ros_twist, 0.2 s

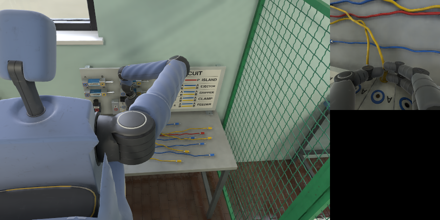R 851 -263 72, 6 -24 -97, -1 97 -24, 1, tips 0 -14 159, 15 5 162, -15 13 162. Base. Camera -427 -253 1289, 73 -11 -68, -11 -99 5

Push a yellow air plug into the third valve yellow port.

twist: {linear: {x: -0.031, y: 0.001, z: -0.001}, angular: {x: 0.00, y: 0.00, z: 0.00}}
gripper: {position: 0.000}
thumb: {thumb_x: 0.000, thumb_y: -0.023, thumb_z: 0.013}
index: {index_x: 0.000, index_y: 0.025, index_z: 0.010}
middle: {middle_x: 0.000, middle_y: 0.020, middle_z: 0.011}
cmd_vel: {linear: {x: 0.000, y: 0.000}, angular: {z: 0.00}}
